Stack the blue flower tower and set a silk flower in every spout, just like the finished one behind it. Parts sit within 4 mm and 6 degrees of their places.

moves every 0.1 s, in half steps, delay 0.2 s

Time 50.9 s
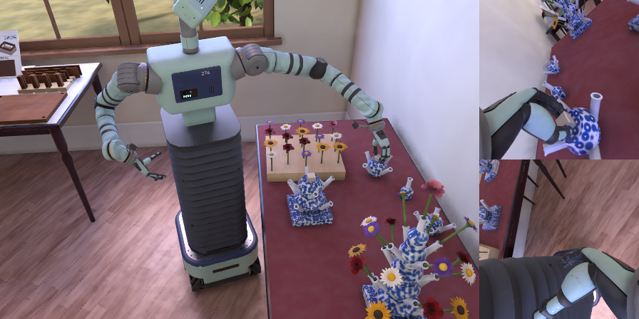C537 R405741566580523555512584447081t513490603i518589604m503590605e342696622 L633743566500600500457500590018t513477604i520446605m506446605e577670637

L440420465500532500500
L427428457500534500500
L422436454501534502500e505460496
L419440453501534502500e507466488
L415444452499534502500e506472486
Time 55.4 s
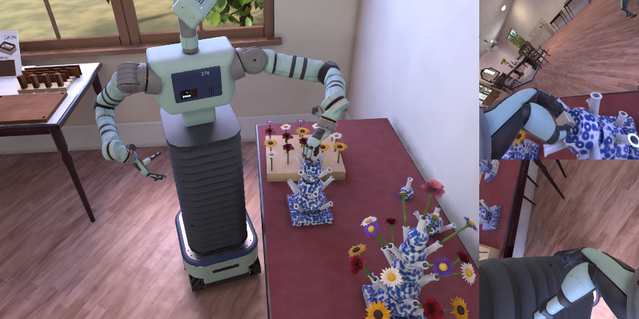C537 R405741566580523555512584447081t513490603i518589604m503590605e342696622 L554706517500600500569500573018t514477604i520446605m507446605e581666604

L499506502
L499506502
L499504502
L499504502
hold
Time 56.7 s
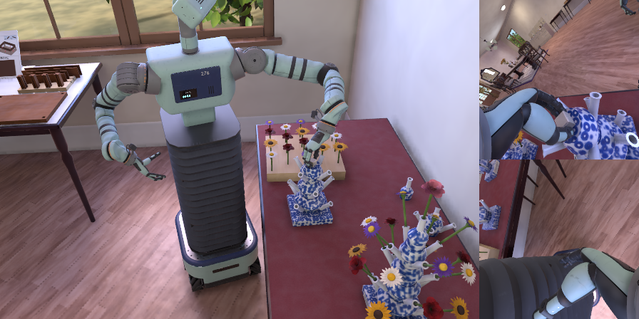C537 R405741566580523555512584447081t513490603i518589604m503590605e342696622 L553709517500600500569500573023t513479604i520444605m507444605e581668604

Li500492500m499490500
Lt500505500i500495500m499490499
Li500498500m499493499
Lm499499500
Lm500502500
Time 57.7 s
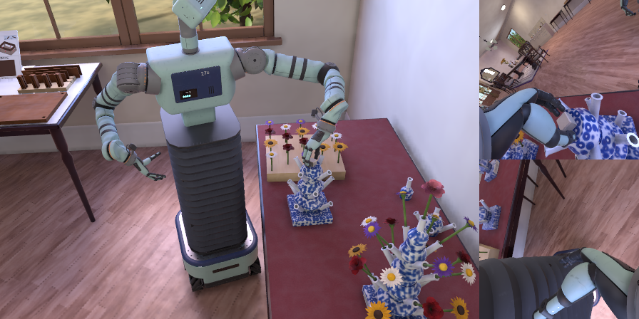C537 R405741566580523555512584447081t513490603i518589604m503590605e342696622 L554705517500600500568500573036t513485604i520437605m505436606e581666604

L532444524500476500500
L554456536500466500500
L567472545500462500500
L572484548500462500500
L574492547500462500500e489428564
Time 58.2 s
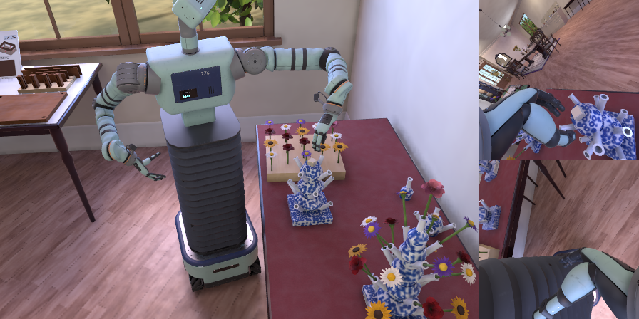C537 R405741566580523555512584447081t513490603i518589604m503590605e342696622 L565693524500600500548500588036t513485604i520437605m505436606e583651616

L572496546500464500500e487450556
L569500544502464499500e490492553
L572502546501462498500
L577504548501462498500
L577504548502462499500
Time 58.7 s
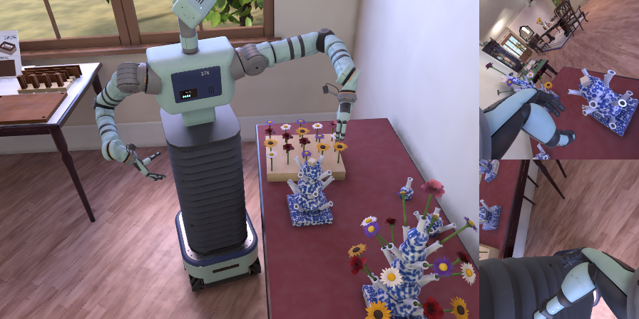C537 R405741566580523555512584447081t513490603i518589604m503590605e342696622 L584693537500600499514501599036t513485604i520437605m505436606e580643632

L574504547500462500500
L570504546501464498500
L559504539501468498500
L546504530502474499500
L526502517502486499500
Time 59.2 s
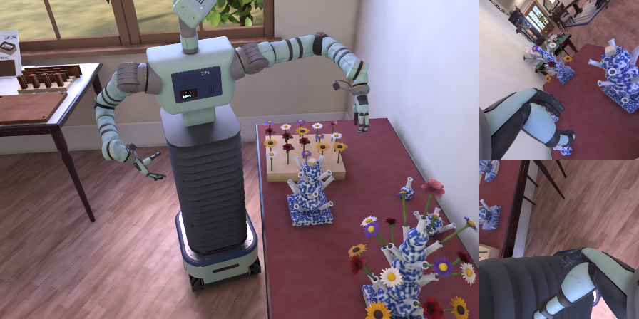C537 R405741566580523555512584447081t513490603i518589604m503590605e342696622 L604695550500600499481501598036t513485604i520437605m505436606e577650642

L510498507500494500500
hold
hold
hold
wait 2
L498498499
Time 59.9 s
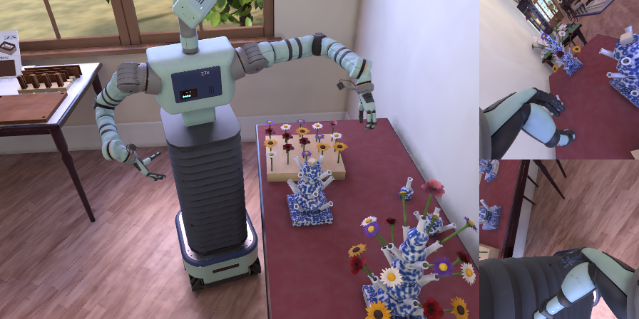C537 R405741566580523555512584447081t513490603i518589604m503590605e342696622 L607695552500600500474500597036t513485604i520437605m505436606e577651643

hold
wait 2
B504501496
B515502486
L500500494 B530502474
L503504484 B542503463
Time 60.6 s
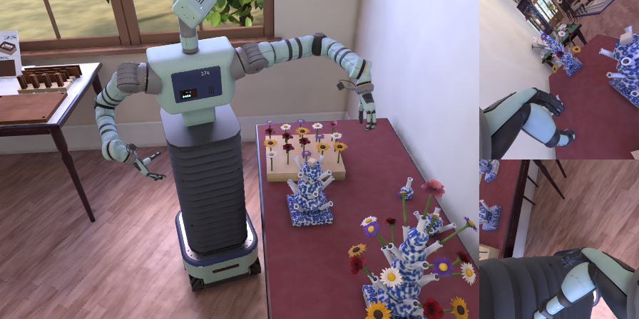C537 R405741566581523554512584447081t513490603i518589604m503590605e343696622 L607695550500600499475501597036t513485604i520437605m505436606e579651638

B551504456
L501500491502500499500 B557504451
B558504450
B553503453
B545503460
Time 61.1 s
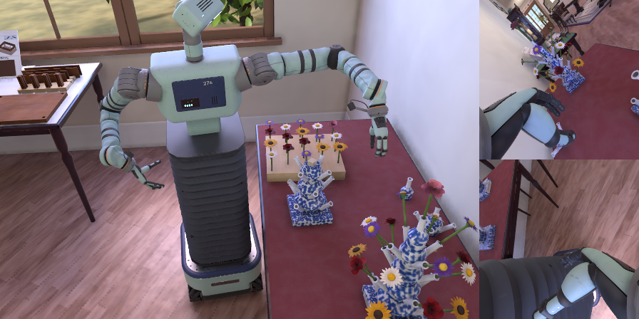C537 R407741547588523541503584446081t513490603i518589604m503590605e355696612 L604696499500600500490500600036t513485604i520437605m505436606e590650589

B533503471
B519502483
hold
hold
hold
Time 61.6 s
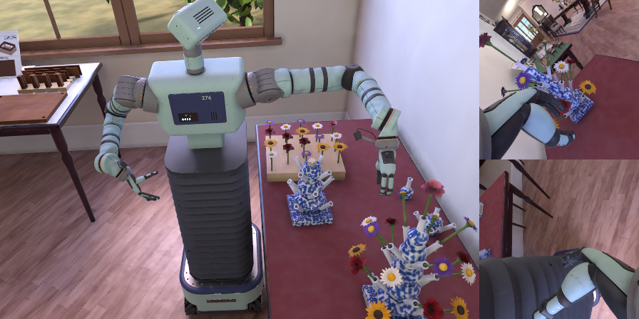C537 R405741534592523531497584446081t513490603i518589604m503590605e360696607 L596696464500600500501500600036t513485604i520437605m505436606e592651562

hold
hold
hold
hold
L498496504
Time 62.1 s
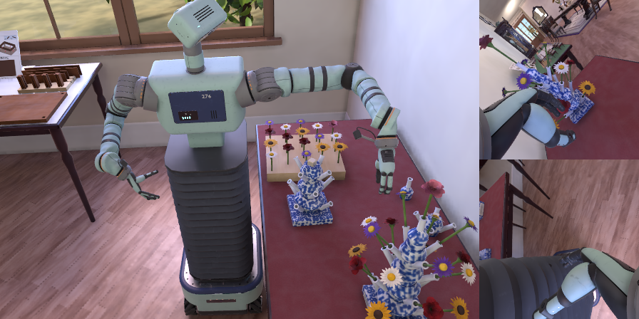C537 R405741535592523531497584446081t513490603i518589604m503590605e360696606 L596695465500600500502500600036t513485604i520437605m505436606e592650561

hold
hold
R497500499e483492496
R500508500e448474485 L499494498e500508500
R500516500e427466475 Le500516500
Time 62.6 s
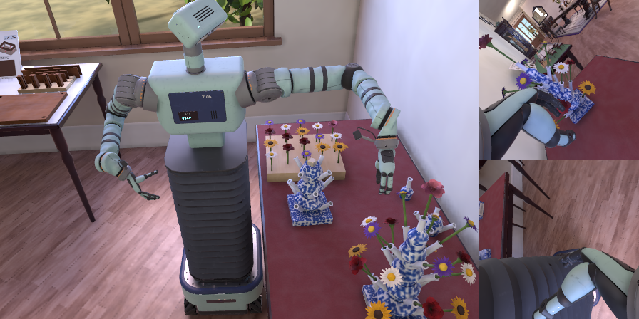C537 R405741535592523531497584446081t513490603i518589604m503590605e359695606 L596695466500600500501500600036t513485604i520437605m505436606e592651561

R497524502e429472469 Le500524500
R497528502e437480464 Le499530498
R500530500e446486463 L498496501e499534498
R500526500e455488462 Le499530498
R498522501e460488464 L498498501e500526496
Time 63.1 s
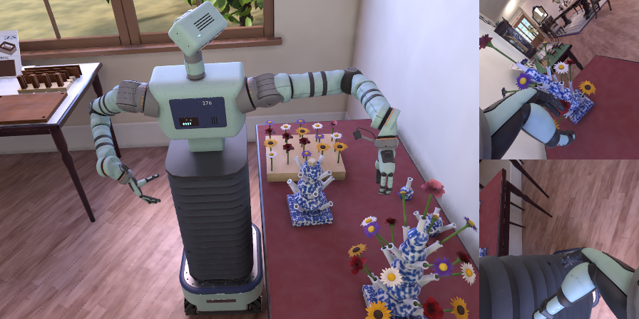C537 R405748535592523531497584446081t513490603i518589604m503590605e341689597 L596695465500600500501500600036t513485604i520437605m505436606e592658561

R498514501e466484465 L498498501e500518496
Re471480466
hold
hold
R499500503
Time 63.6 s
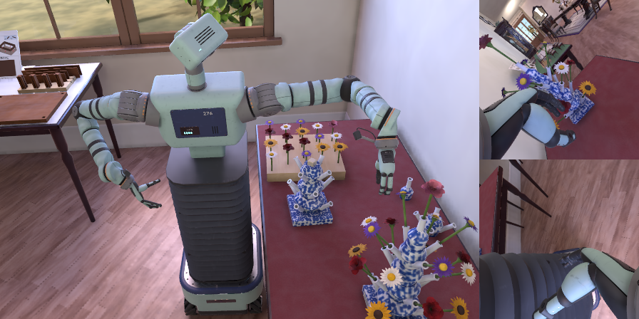C537 R405752534592523531497584446081t513490603i518589604m503590605e333685588 L596695465500600500501500600036t513485604i520437605m505436606e592661560

hold
L500498500
L515502505500494500500
L535510511500484500500
L554518518500474500500
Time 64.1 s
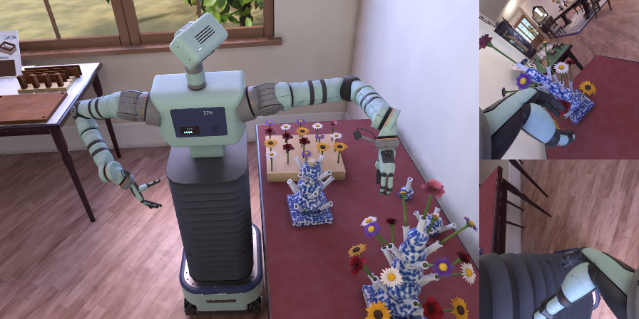C537 R405753535592523531497584446081t513490603i518589604m503590605e333685588 L598696466500600500500500600036t513485604i520437605m505436606e592662561

L569522523500470500500
L576524523500468500500
L576524523500466500500
L576524523501464497500
L576524523501464497500
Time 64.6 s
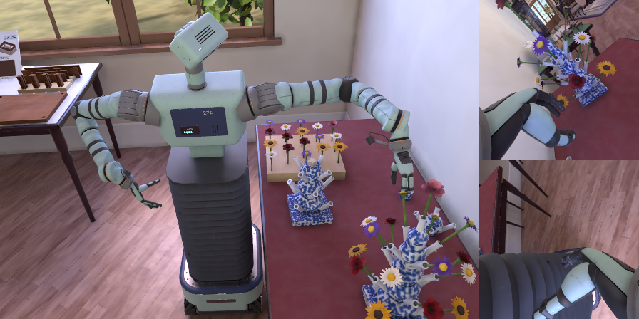C537 R405753535592523531497584446081t513490603i518589604m503590605e333685588 L616702471499600500472500596036t513485604i520437605m505436606e591664564

L576524523499466498500
L576526523499466498500
L575528521502466499500
L575530521502466499500
L574532520499466498500
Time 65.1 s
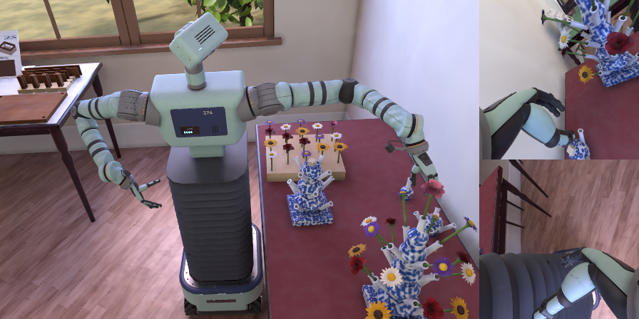C537 R405753535592523531497584446081t513490603i518589604m503590605e333685588 L637711478499600500443499582036t513485604i520437605m505436606e591665562

L572536521499466498500
L565542520501464497500
L556550517501466497500
L537548510499476498500
L517540504499486498500
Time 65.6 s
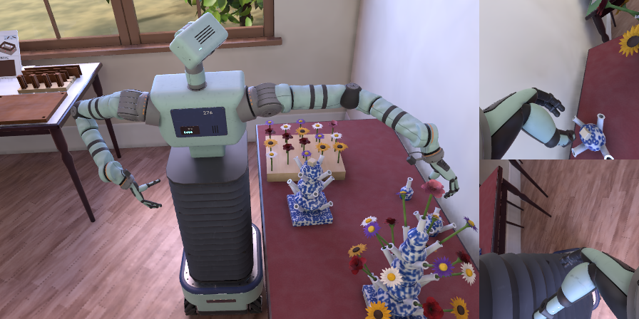C537 R405753535592523531497584446081t513490603i518589604m503590605e333685588 L656723484499600500420499559036t513485604i520437605m505436606e592668554

L503524501501492497500
L498510501
hold
hold
L498524501t499499500i500501500m500502500
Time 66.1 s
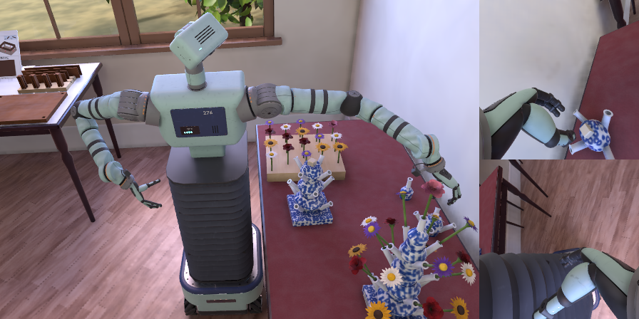C537 R405753535592523531497584446081t513490603i518589604m503590605e333685588 L658730484500600501416500554036t513485604i520437605m505436606e592672552

L498554501t500497500m500502499
L497564499497500499500t500492499i499504500m500504499
L498562501t500499500i500501500m500501500
L499550503
L498536501
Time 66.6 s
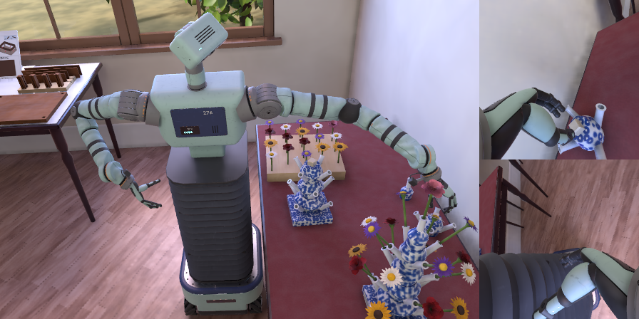C537 R405753535592523531497584446081t513490603i518589604m503590605e333685588 L658744484500600499416500554028t513480604i520439605m505439605e590681550

L498520501
L498508501
hold
hold
hold
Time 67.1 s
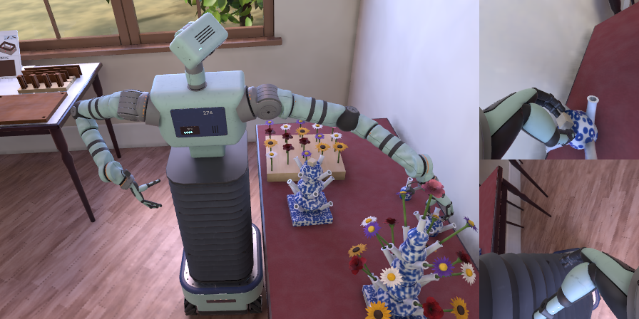C537 R405753535592523531497584446081t513490603i518589604m503590605e333685588 L658750484500600499416500554032t513483604i520438605m505439605e589685548

hold
hold
L499494503
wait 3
Lt500496500i500505500m500505500
hold
Lt500496500m500505500
Lt500496500i500505500m500505500
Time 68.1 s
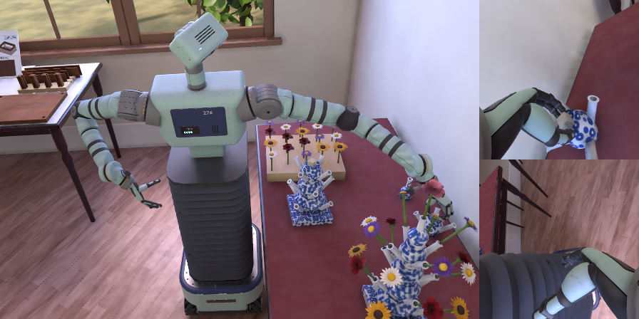C537 R405753535592523531497584446081t513490603i518589604m503590605e333685588 L658750484500600499416500554029t513481604i520440605m505441605e589685548

Lt500496500i500505500m500505500
Lt500496500m500505500
Lt500496500i500505500m500500499
L498496501t500496499i499502499m500503498
Lt501486496i499507498m500508497
Lt502477491i498511496m499513495
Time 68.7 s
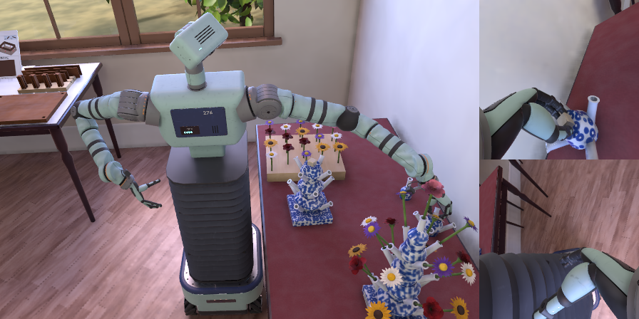C537 R405753535592523531497584446081t513490603i518589604m503590605e333685588 L658750484500600499416500554018t513476605i520447606m505446605e589685548

L498490501t503475490i498513496m499513495
L498478501t503475490i498513495m499514494
L498464501
L498456501i498513495
L498444501
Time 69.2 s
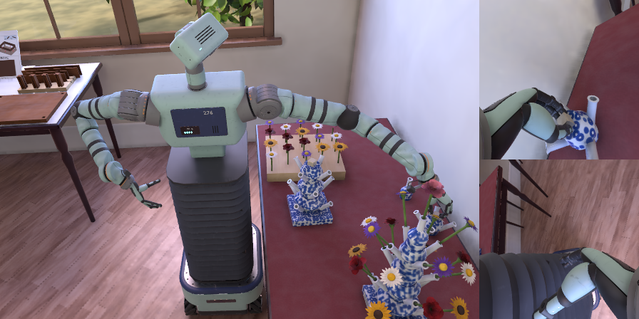C537 R406753535592523531497584446081t513490603i518589604m503590605e333685588 L658746484500600499416500553014t513475604i520448605m505448605e590683549

L498432501
L497422502
L498412501
L498416501
L497430499e503456505
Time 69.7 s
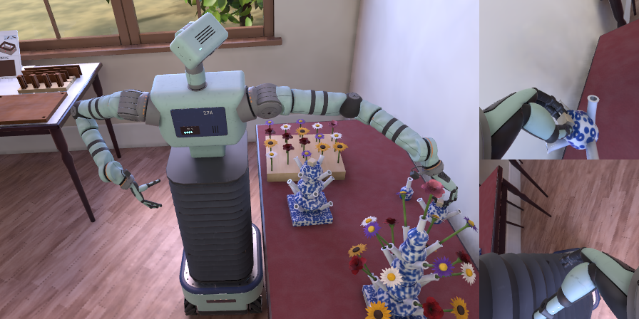C537 R405753535592523531497584446081t513490603i518589604m503590605e333685588 L658728484500600499416501554014t513475604i520448605m505448605e592671553

L497450499e500466500
L498472501
L499486503
hold
hold
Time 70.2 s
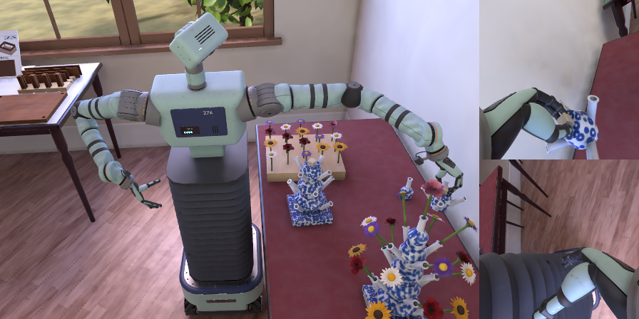C537 R405753535592523531497584446081t513490603i518589604m503590605e333685588 L658718484500600499416500554014t513475604i520448605m505448605e592664554

hold
B497500502
B486499507
B471498513
R497496511499500498500 L497490514t502474489m499512494 B458497519
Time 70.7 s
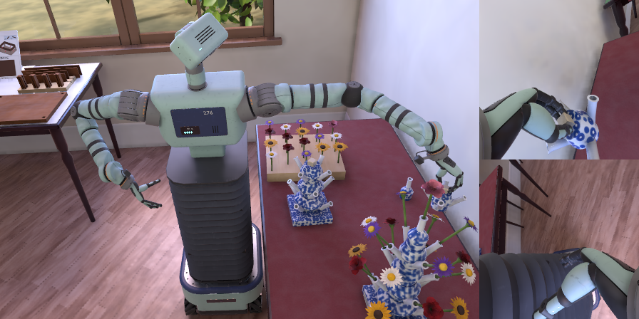C537 R406753535592523532497584446081t513490603i518589604m503590605e333685590 L659719487500600500415500553014t513475604i520448605m505448605e592664558

B449496524
B444496527
B443496527
B448496525
B457497521
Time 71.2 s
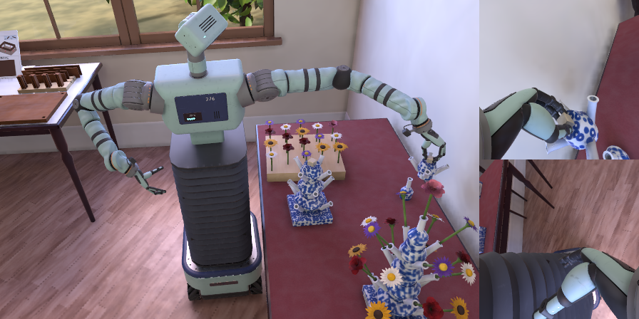C537 R406753560589523540503584446081t513490603i518589604m503590605e329685606 L663718535500600499411500545014t513475604i520448605m505448605e590664597

B469498516
B483499508
hold
hold
hold
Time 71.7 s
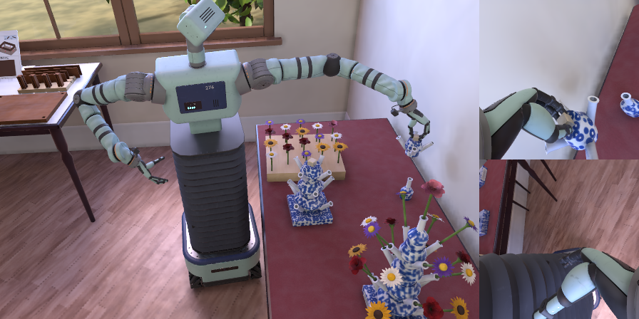C537 R405753572587523544505584446081t513490603i518589604m503590605e326685614 L663718559500600499409500541014t513475604i520448605m505448605e587664617

hold
hold
hold
hold
hold
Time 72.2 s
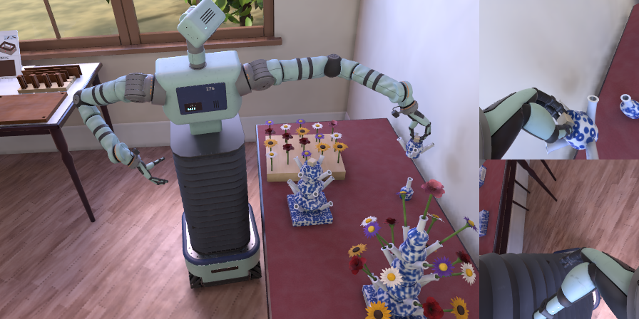C537 R405753571587523544505584446081t513490603i518589604m503590605e326685614 L663718558500600499409500541014t513475604i520448605m505448605e587664618

L486486478500506500500
L469476455500514500500
L455468437500518500500
L443462427500522500500
L436458425500524500500
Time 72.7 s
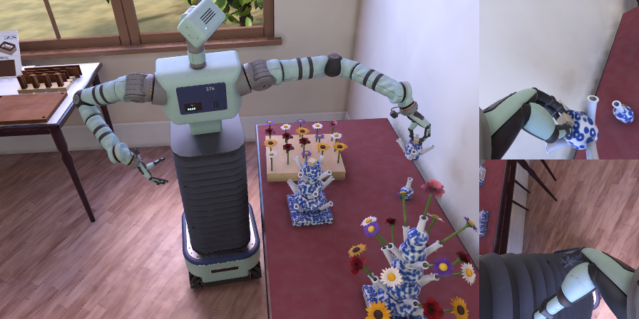C537 R406753571587523544505584446081t513490603i518589604m503590605e326685614 L657715549500600500412500548014t513475604i520448605m505448605e588662615

L432458430500524500500
L429458433498524501500
L424456437498526501500
L422456443500526500500t501475489m500512495
L417454447500524500500
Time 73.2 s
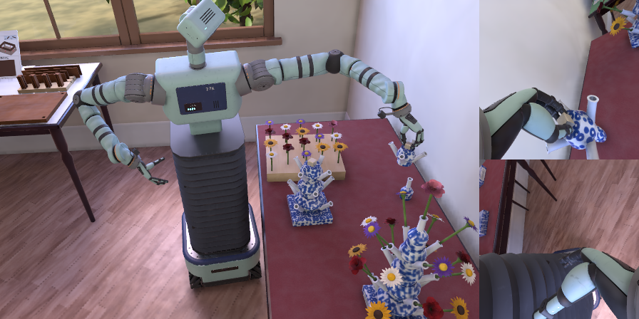C537 R405753571587523544505584446081t513490603i518589604m503590605e326685614 L639705529500600500426500567014t513475604i520448605m505448605e588656611

L414456453499524503500
L411456458499524503500
L409454464500524500500
L406454470498526501500
L403456478499526503500
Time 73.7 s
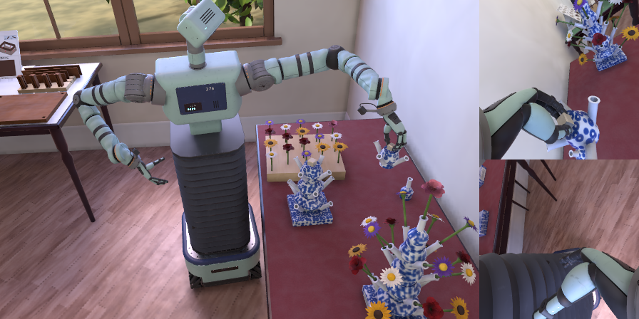C537 R405753571587523544505584446081t513490603i518589604m503590605e326685614 L617694515501600500443500582014t512475604i520448605m505448606e587650607

L401456485501524502500
L402458491500524500500
L400460496500526500500
L399462503499526503500
L399462510499524503500
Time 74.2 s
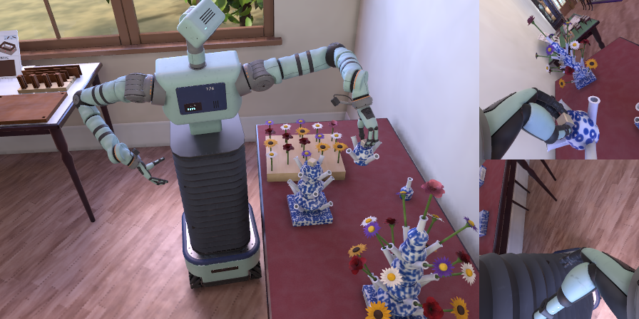C537 R405753571587523544505584446081t513490603i518589604m503590605e326685614 L590684510501600500464500593014t512475604i520448605m505448606e587648606

L400466516501524502500
L398472521501524502500
L398480526501524502500
L406492529501524502500t504475490m499514494
L436512524501518502500
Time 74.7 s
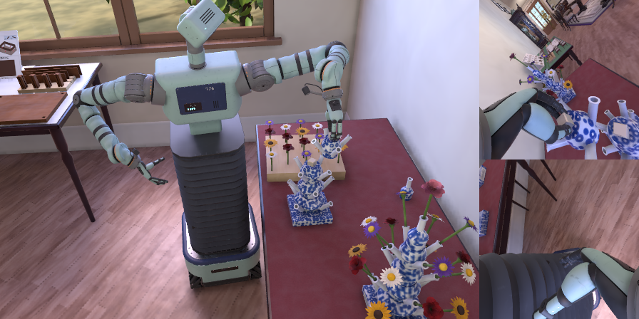C537 R405753571587523544505584446081t513490603i518589604m503590605e326685614 L562677514501600500486500599014t512474604i520448605m505448606e587646605

L469524514501510502500
L490520507
L499508503
hold
hold
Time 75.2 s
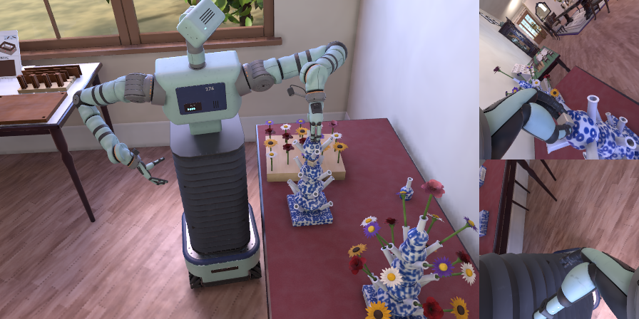C537 R405753571587523544505584446081t513490603i518589604m503590605e326685614 L553682517500600500495500600014t513475604i520448605m504448606e587646605

hold
hold
hold
L500496504
hold
hold
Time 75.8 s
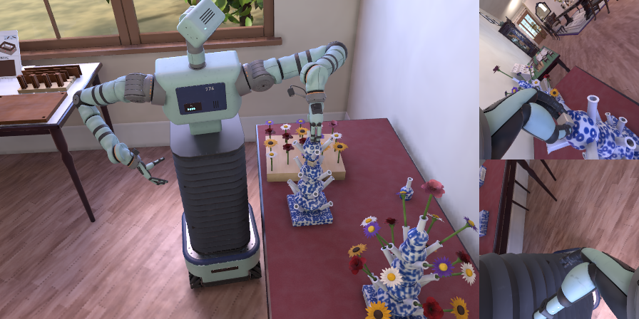C537 R405753571587523544505584446081t513490603i518589604m503590605e326685614 L553682517500600500495500600014t513475604i520448605m504448606e587647605

hold
L499498503
L501502502498502501500
L502504504
L502504504
L501504502e499496503
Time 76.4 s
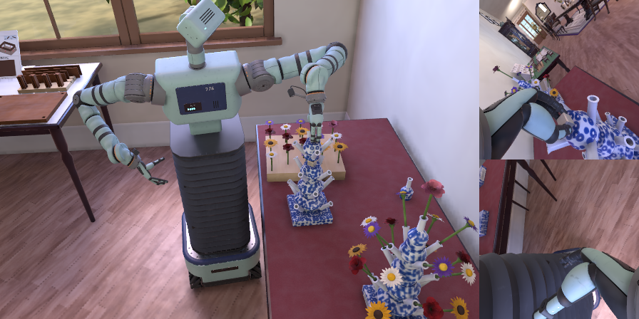C537 R405753571587523544505584446081t513490603i518589604m503590605e326685614 L554683517500600500496500600014t513475604i520448605m504448606e587648606

L499506503e499496503
L497506503e501502502
L499506503e501502502
L501506502e501502502
L499508503
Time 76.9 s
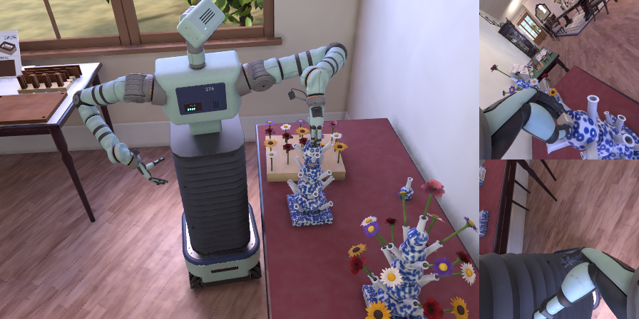C537 R405753571587523544505584446081t513490603i518589604m503590605e326685614 L554686517500600500496500600014t513475604i520448605m504448606e587648607

L500512500
L502516499
L504518500
L504498498
L505496498
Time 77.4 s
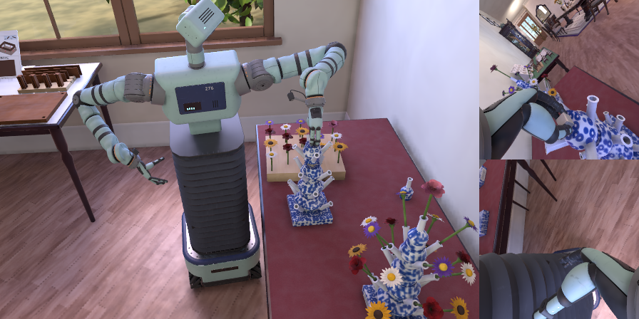C537 R405753572587523544506584446081t513490603i518589604m503590605e326685614 L553687518500600499496501600014t513475604i520449605m504449605e587648606

hold
hold
hold
hold
L501494502
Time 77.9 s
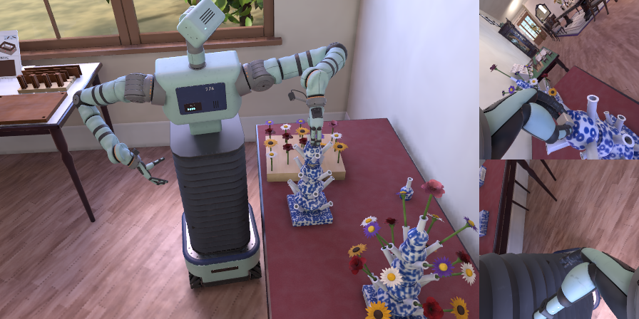C537 R405753571587523544505584446081t513490603i518589604m503590605e326685614 L554687517500600499496501600014t513475604i520448605m504449605e587648606

L501486502
L501482502
L499480503
L499484503
hold
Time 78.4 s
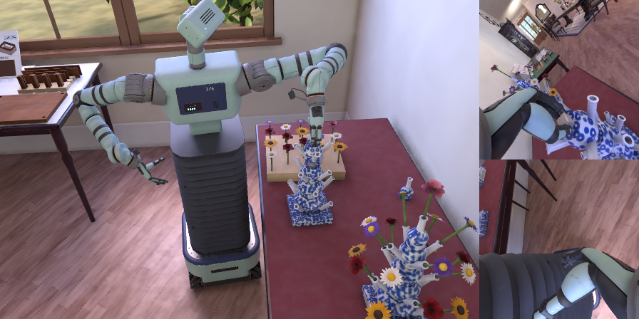C537 R405753571587523544505584446081t513490603i518589604m503590605e326685614 L554685517500600500496500600014t513475604i520448605m504449606e587648606

hold
hold
L498498501500502500500
L498500501
L498502501m500513493
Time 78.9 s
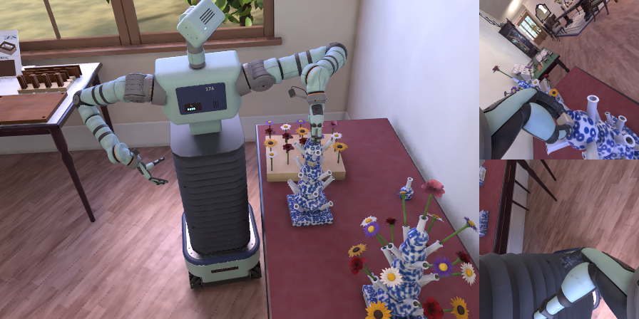C537 R405753571587523544505584446081t513490603i518589604m503590605e326685614 L554684517500600500496500600014t513475604i520448605m504449606e587648606

L498502501500502500500
L498504501
L498506501
L499506503
L499506503
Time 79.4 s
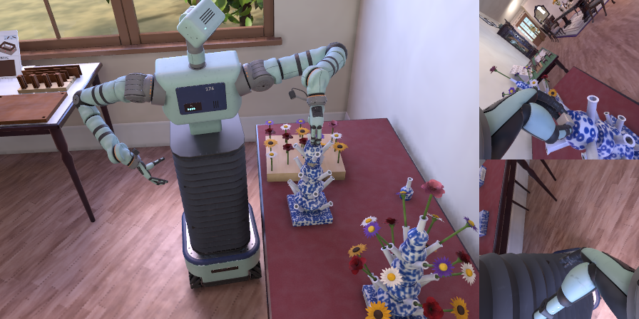C537 R405753571587523544505584446081t513490603i518589604m503590605e326685614 L554686517500600500498500600014t513475604i520448605m504449605e587648606

L499506503
L499506503
L498506501
L498506501
L499508503
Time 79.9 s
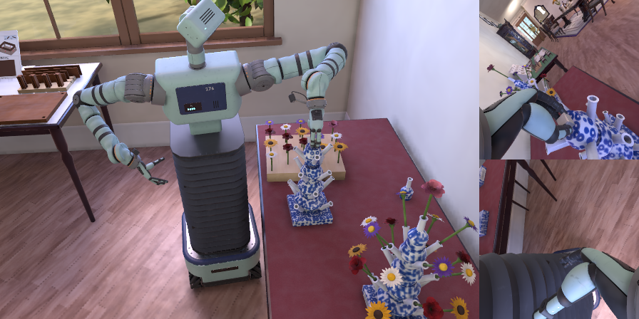C537 R405753571587523544505584446081t513490603i518589604m503590605e326685614 L554689517500600500498500600014t513475604i520448605m504449605e587648606

L499506503
L499506503
L499506503
hold
hold
